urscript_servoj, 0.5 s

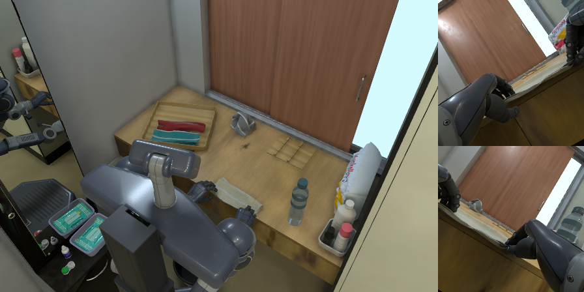R joints 26 -33 -35 98 -22 16 7, 427 -33 808, 75 19 -64, 64 7 77, 0, tips 15 40 126, 22 52 126, 4 54 126, -13 49 122, -27 49 110. L joints 23 -31 -10 100 118 -28 -124, 429 149 798, 74 -19 -64, -64 7 -76, 26, tips 15 -27 124, 21 -68 125, 4 -69 125, -12 -67 122, -27 -69 109. Torso joints 553. Base. Camera -418 -543 2235, 55 42 -72, 60 -80 -1
servoj([0.4593, -0.5718, -0.6114, 1.7128, -0.3773, 0.2787, 0.1140]) # right
rq_move(255) # right
set_thumb([0.015, 0.040, 0.126]) # right
set_index([0.022, 0.052, 0.126]) # right
set_middle([0.004, 0.054, 0.126]) # right
set_ring([-0.013, 0.049, 0.122]) # right
set_little([-0.027, 0.049, 0.110]) # right
servoj([0.3940, -0.5324, -0.1782, 1.7539, 2.0633, -0.4852, -2.1691]) # left
rq_move(185) # left
set_thumb([0.015, -0.027, 0.124]) # left
set_index([0.021, -0.068, 0.125]) # left
set_middle([0.004, -0.069, 0.125]) # left
set_ring([-0.012, -0.067, 0.122]) # left
set_little([-0.027, -0.069, 0.109]) # left
set_torso([0.553])
set_base([0.000, 0.000, 0.0000])

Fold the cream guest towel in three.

servoj([0.4629, -0.5696, -0.6116, 1.7060, -0.3740, 0.2788, 0.1164]) # right
set_thumb([0.018, 0.075, 0.111]) # right
set_index([0.019, 0.034, 0.119]) # right
set_middle([0.005, 0.045, 0.122]) # right
set_ring([-0.012, 0.045, 0.120]) # right
servoj([0.4399, -0.5435, -0.1799, 1.7132, 2.1727, -0.5934, -2.2961]) # left
rq_move(222) # left
set_thumb([0.015, -0.040, 0.122]) # left
set_index([0.021, -0.060, 0.124]) # left
set_middle([0.004, -0.063, 0.124]) # left
set_ring([-0.012, -0.061, 0.122]) # left
set_little([-0.027, -0.062, 0.109]) # left
set_base([0.000, 0.000, -0.0006])
